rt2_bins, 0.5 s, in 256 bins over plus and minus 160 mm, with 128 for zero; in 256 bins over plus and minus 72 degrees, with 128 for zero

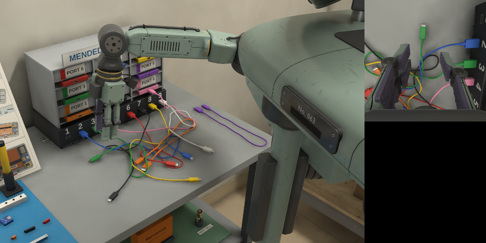R 637 335 86, -6 16 -99, 94 33 0, 46. Base. Camera -392 491 737, 80 -29 -52, -33 -94 2

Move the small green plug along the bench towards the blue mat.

0 120 144 116 128 128 134 157 128 128 128
